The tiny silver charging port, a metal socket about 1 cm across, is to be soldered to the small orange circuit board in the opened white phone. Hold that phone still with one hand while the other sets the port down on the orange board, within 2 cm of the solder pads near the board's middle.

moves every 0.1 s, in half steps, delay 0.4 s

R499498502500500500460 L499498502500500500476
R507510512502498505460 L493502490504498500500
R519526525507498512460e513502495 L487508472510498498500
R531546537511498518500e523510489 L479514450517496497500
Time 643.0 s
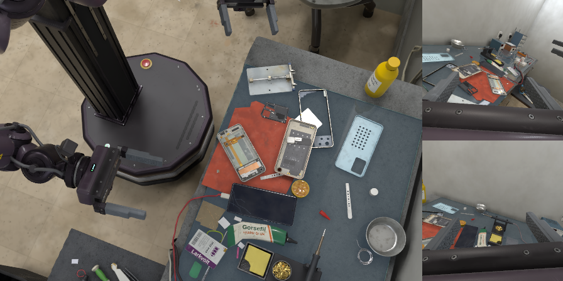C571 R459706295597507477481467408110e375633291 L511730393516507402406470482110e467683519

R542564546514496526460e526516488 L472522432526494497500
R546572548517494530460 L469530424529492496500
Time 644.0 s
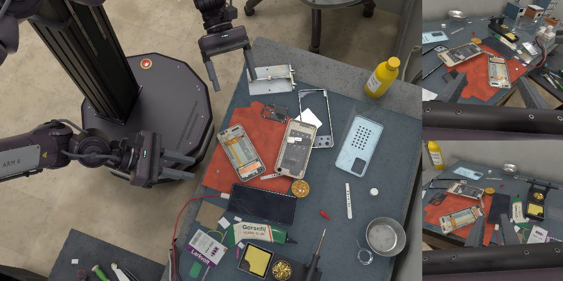C571 R476736312588547490498484401026e386642287 L500744363528542413408487464086e463700499

R517550517507496514500 L491532476512496499500e532504455
R507528510503498508500 L493516490e522500477
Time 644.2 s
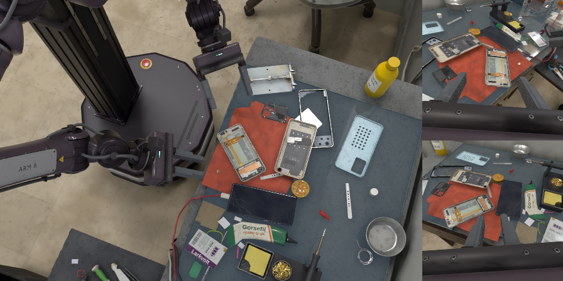C571 R480746316582558496501492400026e389646286 L497750356531551419409492460086e462705490

hold
L497498501500500500500
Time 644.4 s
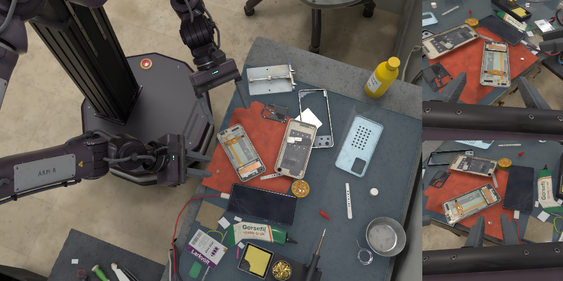C571 R484755318575566501503498400026e395650285 L496757350534558426410498457086e466708481

R498498504
hold
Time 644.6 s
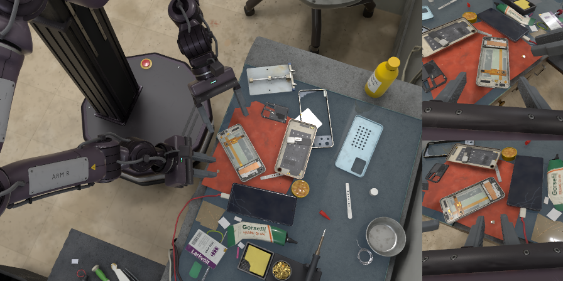C571 R486760319572569503504500400026e398653285 L495760347535560428410500456086e470708476

hold
hold
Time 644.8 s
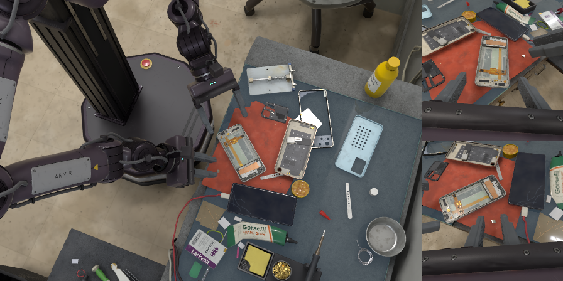C571 R486761319572570503504500400026e399654285 L495760347535560428410500456086e471708475

R498496504 L500498504
hold
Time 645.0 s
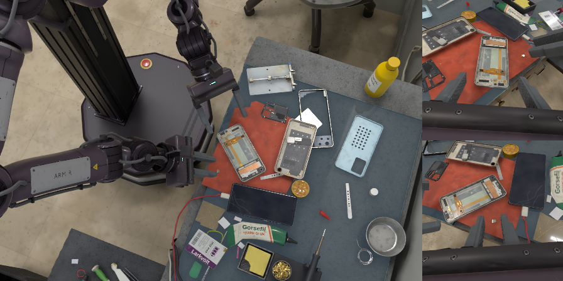C571 R486761320572570503504500400026e399654285 L495760347535560428410500456086e471708475

R498498504 L498498504
hold
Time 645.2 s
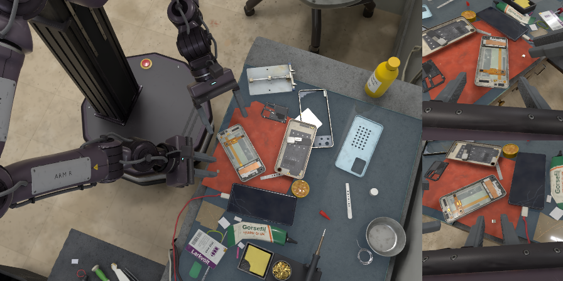C571 R486761319571570503504500400026e399654285 L495761347535560428410500456086e471708474

hold
R506506501500500500497 L505510489500500500497e515498483
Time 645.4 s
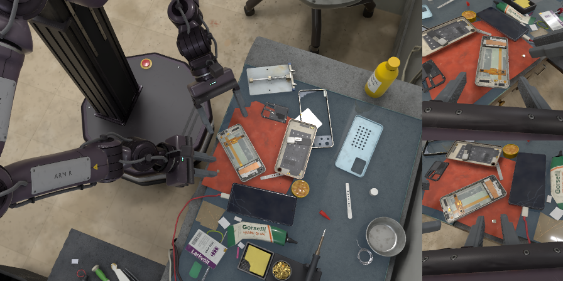C571 R486760320572570504504501400026e399654285 L495760347535560428410500456086e471708475

R513514500500500500496 L508522477500500500496e529498467
R515522500498498499500 L510526478e530496468
R515526500 L505526489e526494477
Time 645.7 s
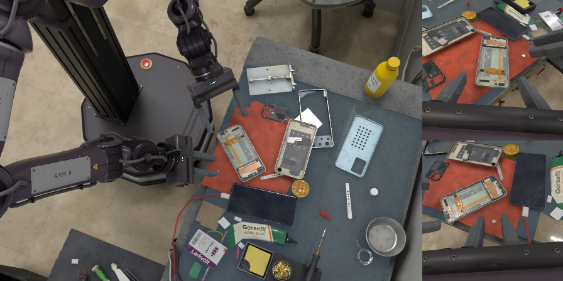C571 R486760320572570503504500400026e399654285 L495760348535560428410500456086e471708475

R508522502 L502518496500502500500
R501516503500500500497 L499512502500502500497
